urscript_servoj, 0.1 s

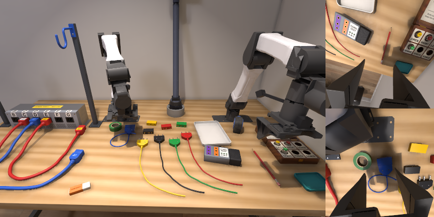R joints 22 -14 129 73 90 12, 173 -244 76, -14 -5 -99, -17 99 -2, 75. L joints -2 23 73 82 86 3, 399 295 137, 4 -7 -100, -8 99 -7, 75. Camera 860 -32 477, -89 -4 -46, -4 100 -2
servoj([0.3758, -0.2383, 2.2500, 1.2785, 1.5622, 0.2066]) # right
rq_move(0) # right
servoj([-0.0263, 0.4036, 1.2709, 1.4317, 1.5026, 0.0608]) # left
rq_move(0) # left

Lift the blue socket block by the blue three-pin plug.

servoj([0.3866, -0.2361, 2.2869, 1.2193, 1.5623, 0.2304]) # right
